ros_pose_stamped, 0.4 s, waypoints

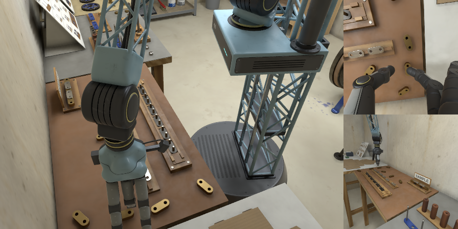R 488 569 78, -2 1 -100, -11 99 1, 30, tips 0 -28 176, 30 123 159, 0 26 178, -30 124 157. Camera 404 949 672, -4 -74 -67, -100 6 -1
pose: {position: {x: 0.4878, y: 0.5690, z: 0.0776}, orientation: {x: 0.054, y: -0.998, z: -0.006, w: 0.008}}
gripper: {position: 0.0298}
thumb: {thumb_x: 0.0000, thumb_y: -0.0276, thumb_z: 0.1760}
index: {index_x: 0.0303, index_y: 0.1227, index_z: 0.1588}
middle: {middle_x: 0.0000, middle_y: 0.0255, middle_z: 0.1780}
ring: {ring_x: -0.0303, ring_y: 0.1244, ring_z: 0.1569}

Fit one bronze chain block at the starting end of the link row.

pose: {position: {x: 0.5067, y: 0.6007, z: 0.0635}, orientation: {x: 0.140, y: -0.990, z: -0.010, w: 0.001}}
thumb: {thumb_x: 0.0000, thumb_y: -0.0273, thumb_z: 0.1759}
index: {index_x: 0.0303, index_y: 0.1252, index_z: 0.1564}
middle: {middle_x: 0.0000, middle_y: 0.0256, middle_z: 0.1779}
